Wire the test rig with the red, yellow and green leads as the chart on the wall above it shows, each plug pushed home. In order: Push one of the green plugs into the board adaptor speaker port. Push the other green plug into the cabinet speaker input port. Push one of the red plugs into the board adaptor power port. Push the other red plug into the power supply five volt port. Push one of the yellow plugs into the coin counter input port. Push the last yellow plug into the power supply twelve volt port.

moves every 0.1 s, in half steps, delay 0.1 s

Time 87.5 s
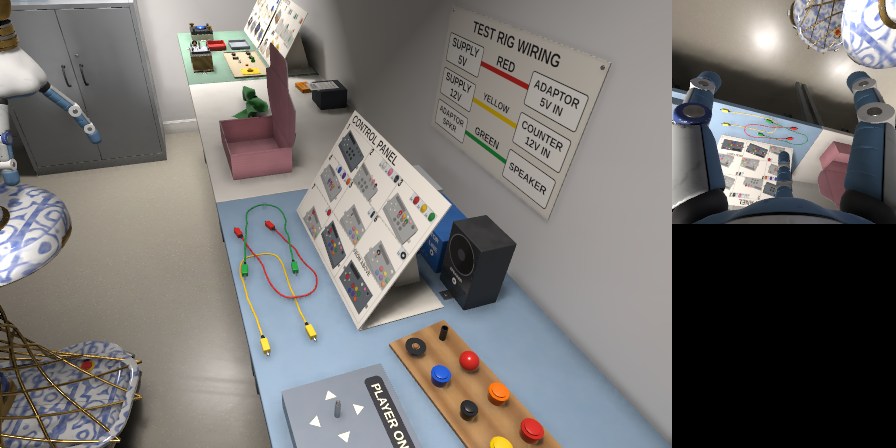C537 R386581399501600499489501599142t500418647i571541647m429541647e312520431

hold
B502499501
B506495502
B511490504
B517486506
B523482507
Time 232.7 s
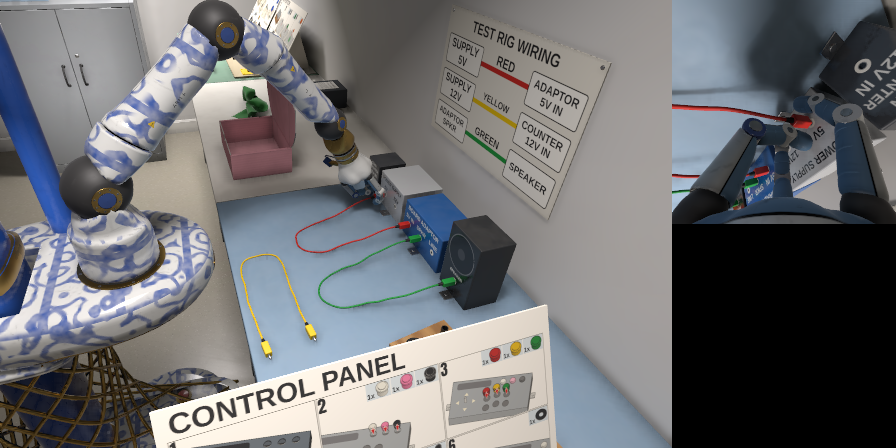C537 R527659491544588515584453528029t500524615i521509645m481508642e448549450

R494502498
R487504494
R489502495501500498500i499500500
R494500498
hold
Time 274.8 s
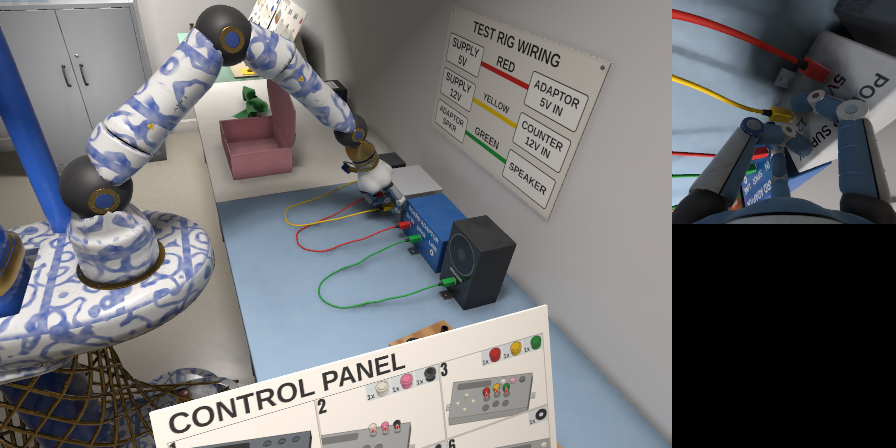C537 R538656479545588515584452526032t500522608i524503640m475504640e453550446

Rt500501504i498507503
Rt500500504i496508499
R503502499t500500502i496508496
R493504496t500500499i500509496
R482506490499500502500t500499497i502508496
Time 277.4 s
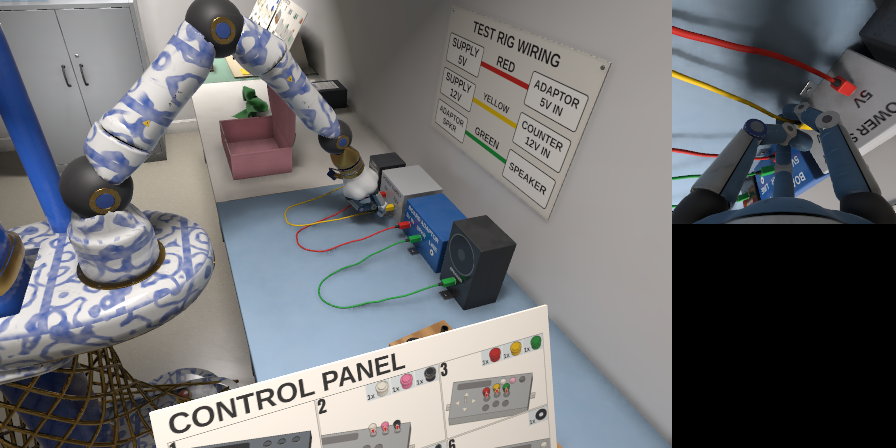C537 R529659476544588515584453528009t500524613i507503645m494503645e449546445

hold
Rt500500499
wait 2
R508496503t500500501
R515494506
R517496507
R515500506t500500501
R518498505i498501499m502501499
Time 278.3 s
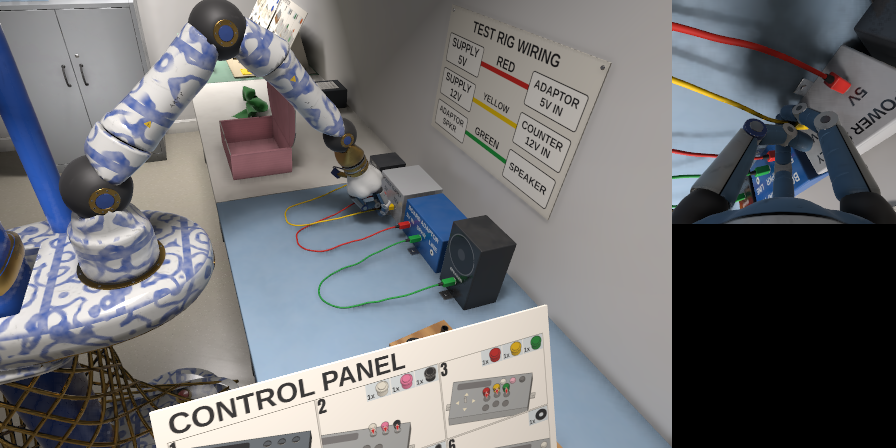C537 R532659477544588515584453528006t500524614i505500644m495500644e450547445

R522498507t500500499i497505500m503505500
R526498508i496511501m504511501
R528498509i495518503m505518502
R528498509i496521504m504521503
R534498511i498522505m502522504
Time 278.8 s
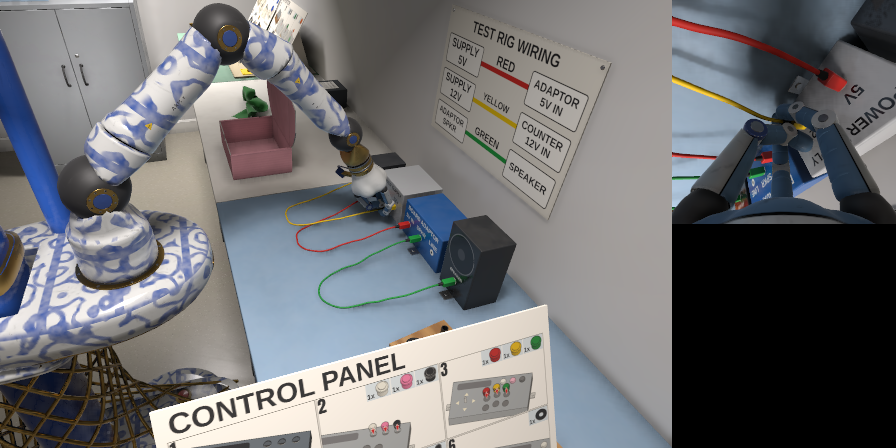C537 R534659478543589515584454528008t500524613i504496642m495496643e452549445

R534498511
R529500510
R518500505
R504500501
R492500497
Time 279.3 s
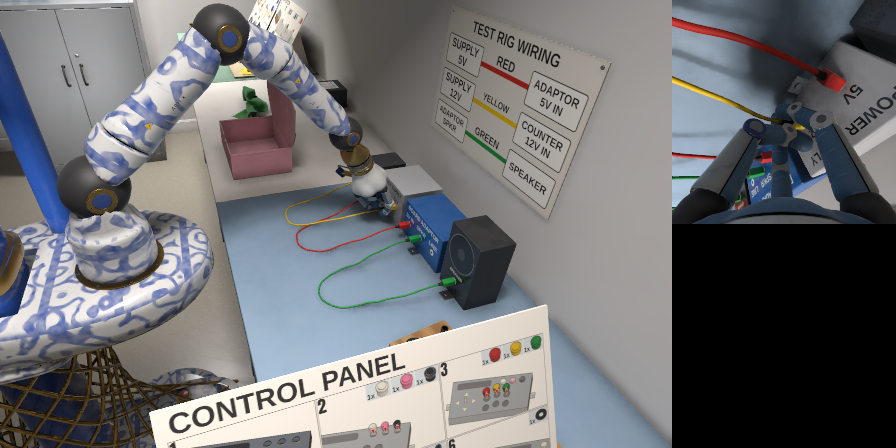C537 R534659478544589515584454528007t500524613i504497643m495497643e452549445

R489500495
R495498497t500500499i500500498m501499499
Ri499494495m502493497
Ri500490494m502487494
Rt500500501i498490493m503488494
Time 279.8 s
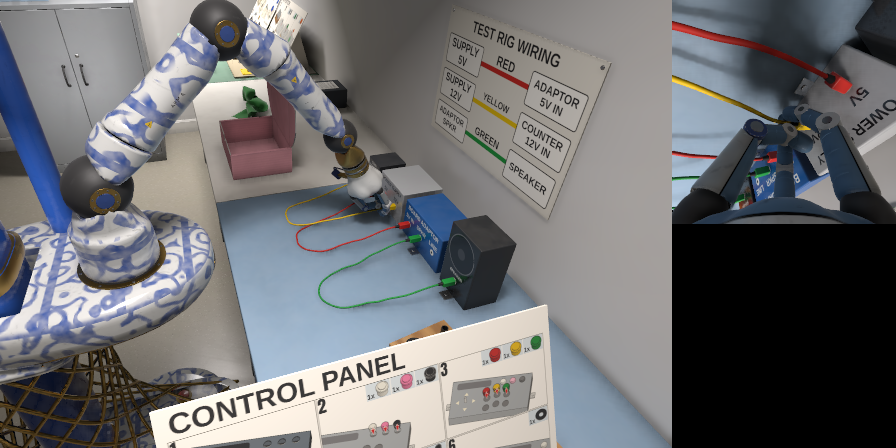C537 R532659477544588515584453528006t500524612i505502644m496502644e451547445

Ri497494496m502493496
Rt500500502i497502501m502503501
Ri514515506m488515505
Ri514515505m488515504
Rm488512503
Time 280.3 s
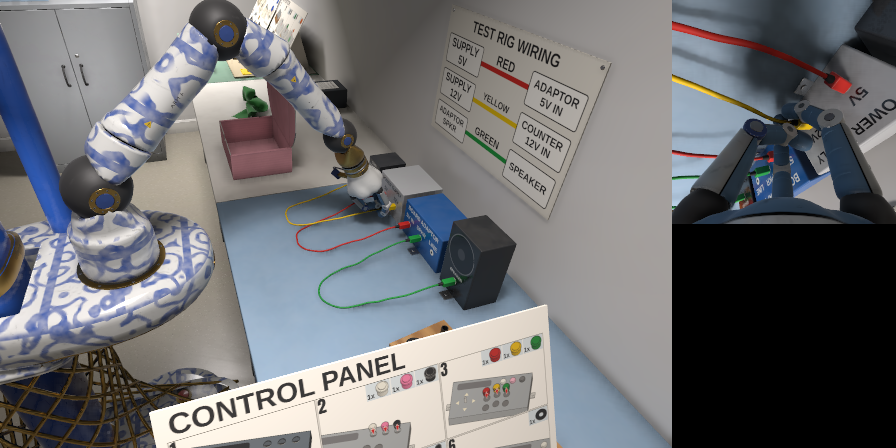C537 R532659477544588515584453528015t500524615i512504644m490503645e451547445

Rt500500498
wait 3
Rt500500501
hold
Rt500500502
hold
hold
R489480498
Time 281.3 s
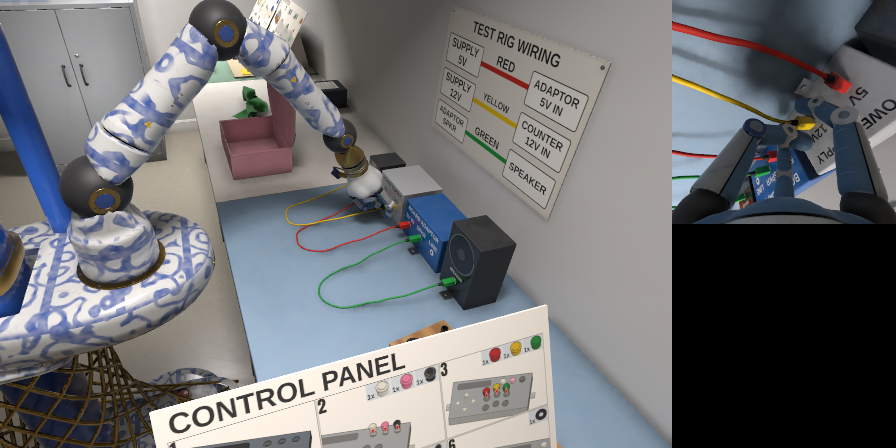C537 R532659477544588515584453528030t500524615i520511646m481511647e450547445

R478458493
R468436486499498502500
R464420478498496503500
R468416459497486505500
R473418440494478508500
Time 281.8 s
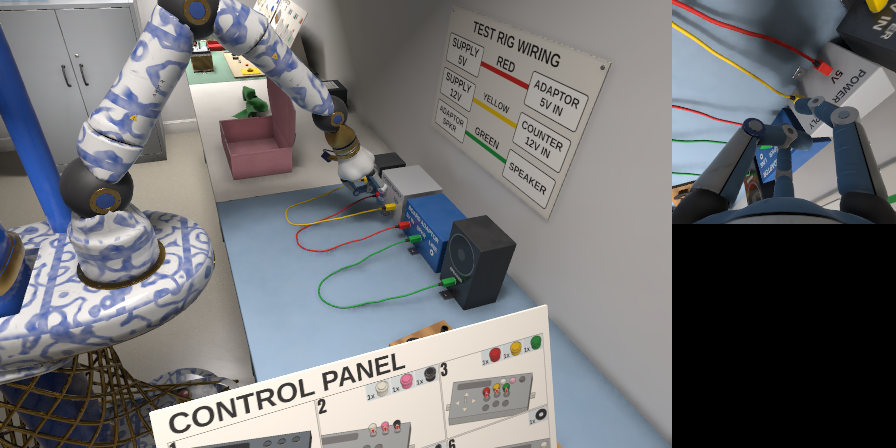C537 R524644473543589516583454531030t500524615i520511646m481511647e442538439

R477420427491470513500
R481422422490466515500
R484422417490464515500
R485422415490462515500
R484422417490462515500
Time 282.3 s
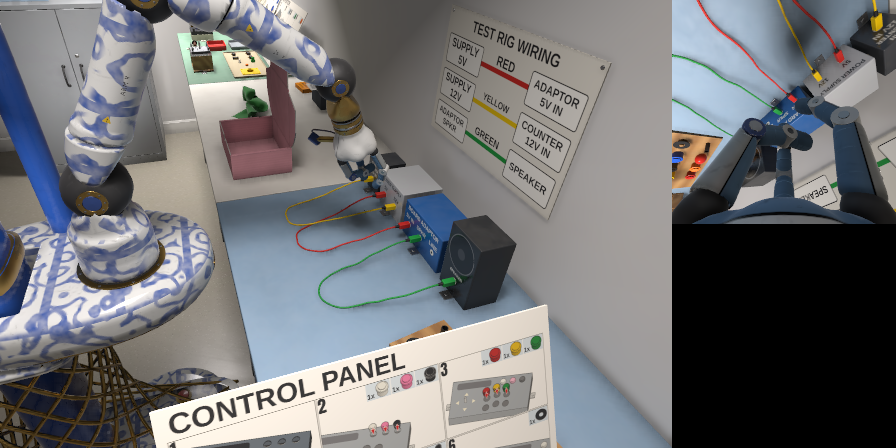C537 R518622452528594518574466558030t500524615i520511646m481511647e433528419

R484424417488464514500
R484428417487462513500
R483430414487460513500
R484434409485456512500
R485440408483454508500
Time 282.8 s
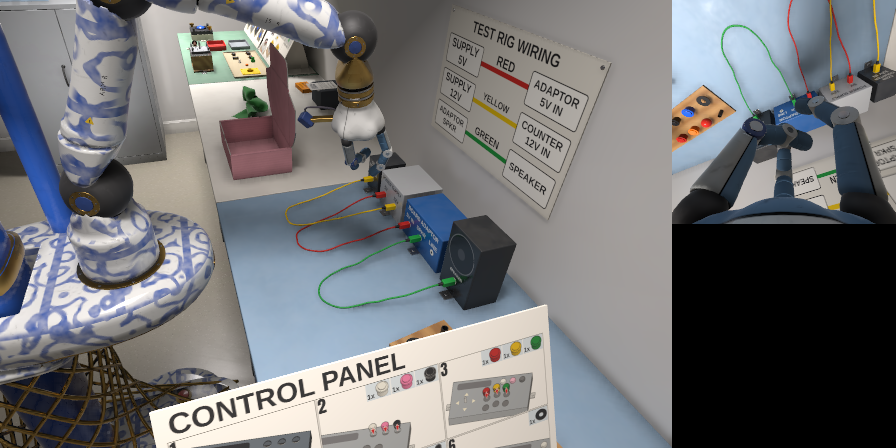C537 R513602429512598514551482584030t500524615i520511646m481511647e427525411

R486444403481452507500
R487448402479450505500
R486450399478448504500
R484452399476448503500
R484452402477450501500
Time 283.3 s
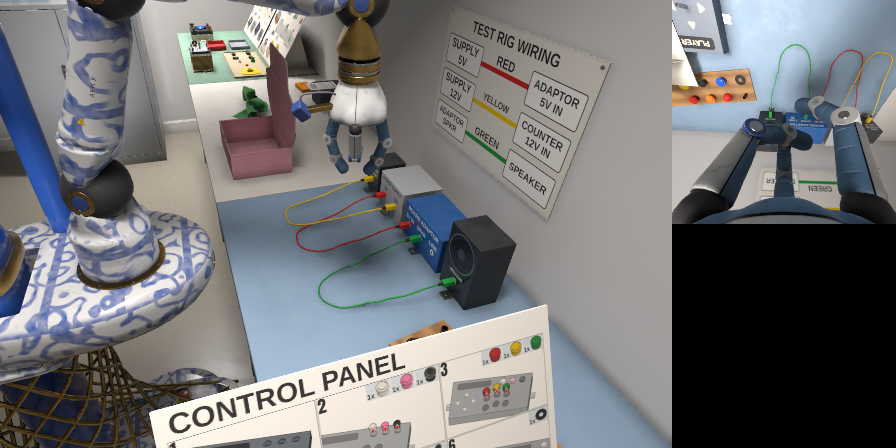C537 R509587402504600499507501600030t500524615i520511646m481511647e426524407

R486454406479452503500
R488462417482458502500
R491470436484466502500
R494482467492482502500
R498494489
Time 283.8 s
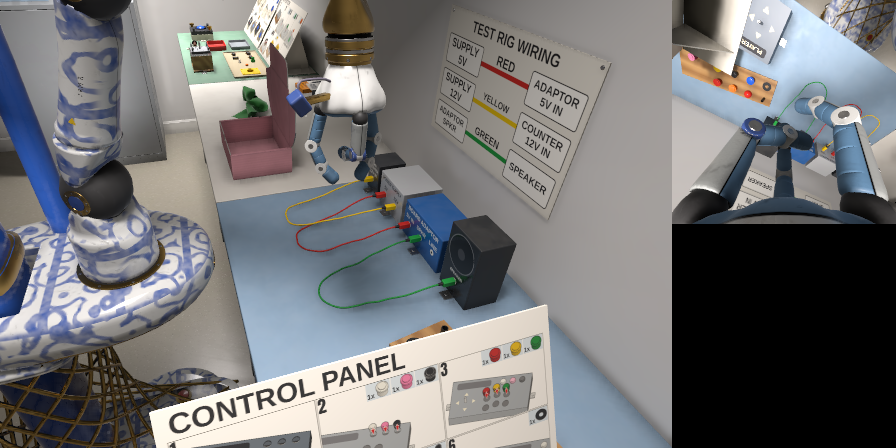C537 R505577380506599484469517594030t500524615i520511646m481511647e423524405

R501500498497500501500
hold
R500500500500500500500
R500500500
Rt500495508i509506500m490506500
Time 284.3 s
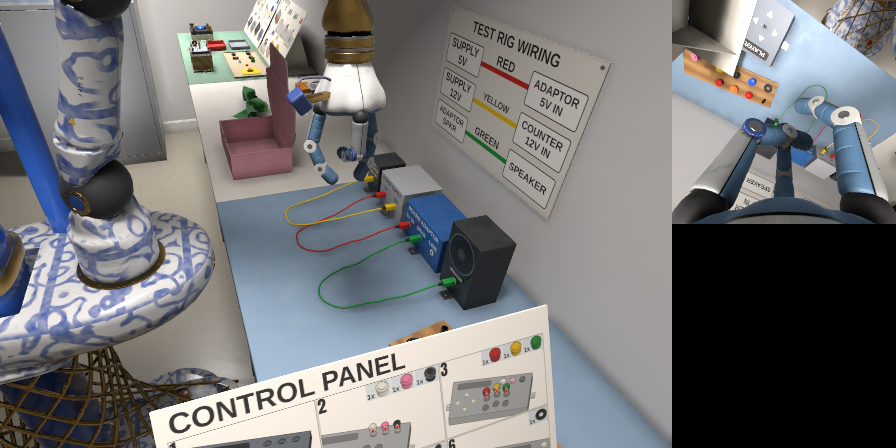C537 R505577379505598484468517593030t500524615i520511646m481511647e423524405

Rt500479525i517510501m484509501
Rt500470525i518510500m483509500
Rt500473517i515508500m485508500
Rt500475508
Rt500474505i504503500m495503499
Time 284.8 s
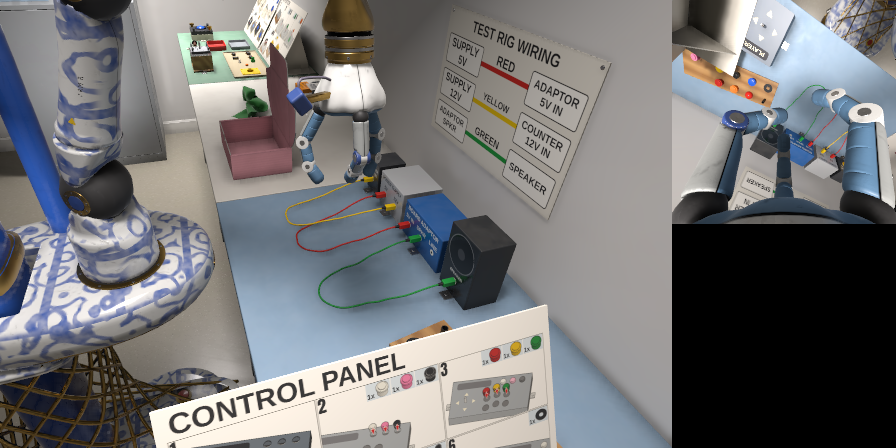C537 R505577379505598484468517593048t500493642i540522647m461522647e423524405

Rt500479503
hold
Rt500495501
hold
Rt500499500
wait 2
B500498500
B498493500
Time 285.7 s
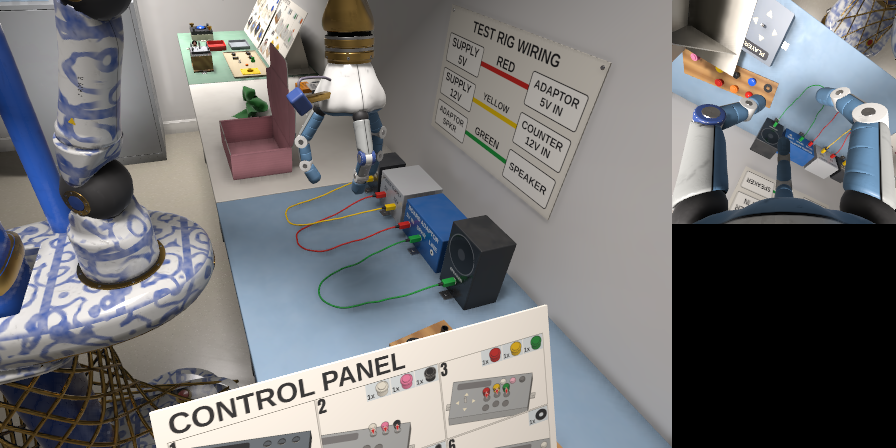C537 R505577379505598484468517593070t500468646i542524647m458524646e423524405

B496486499
B494478499
B493471499
B492465499
B490461499
